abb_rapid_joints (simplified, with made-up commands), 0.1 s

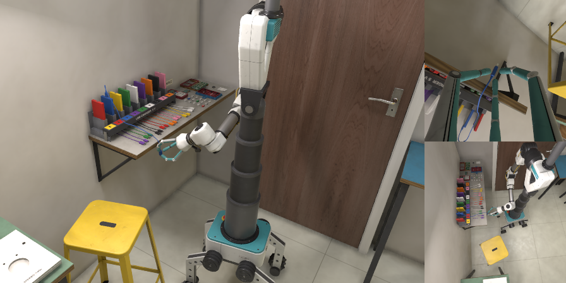R joints 8 16 -82 87 -43 -78 11, 419 11 770, 78 -13 -61, 14 99 -4, 23, tips 0 -18 199, 16 9 199, -16 9 199. Torso joints 521. Base. Camera -278 1327 1737, 27 -81 -52, -94 -34 4
MoveAbsJ [8.2,16.1,-81.7,86.6,-43.0,-78.0,10.6], v10, fine, tool0;
g_MoveTo 23.4;
Set_thumb [0.0,-18.1,199.3];
Set_index [15.8,8.9,199.3];
Set_middle [-15.7,8.9,199.3];
Set_torso [520.6];
Set_base [0.0,0.0,0.0];

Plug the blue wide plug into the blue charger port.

MoveAbsJ [9.0,15.7,-81.2,84.8,-41.9,-76.3,10.8], v80, fine, tool0;
g_MoveTo 23.7;
Set_thumb [0.0,-18.4,199.4];
Set_index [16.3,9.0,199.4];
Set_middle [-15.3,9.4,199.6];
Set_base [0.0,0.1,0.0];
